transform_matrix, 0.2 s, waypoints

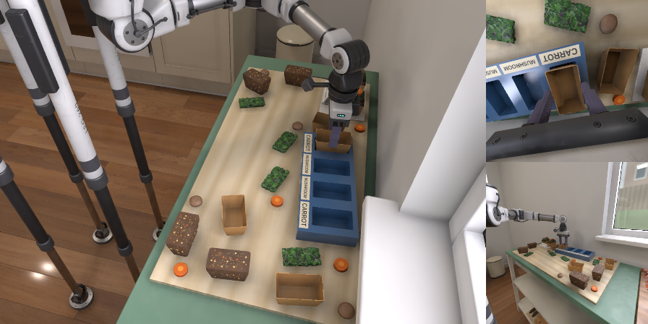R 751 -90 886, 0 -1 -100, 12 99 -1, 52. Base. Camera 547 -846 1545, -3 70 -71, 100 4 0
matrix: -0.993 0.120 0.000 0.751 0.120 0.993 -0.007 -0.090 -0.001 -0.006 -1.000 0.886; gripper: 0.052
base: 0.000 0.000 0.000

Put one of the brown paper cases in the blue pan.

matrix: -0.993 0.121 0.002 0.751 0.121 0.993 -0.006 -0.089 -0.003 -0.006 -1.000 0.872; gripper: 0.050
